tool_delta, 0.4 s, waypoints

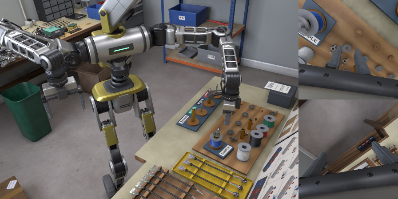R -347 577 805, 0 100 0, 92 0 40, 110. L 297 777 942, 0 100 0, 29 0 96, 30. Base. Camera 868, -4 56 83, 100 7 0

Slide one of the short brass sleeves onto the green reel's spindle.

R500500500 L429481502500499500500 B500500500
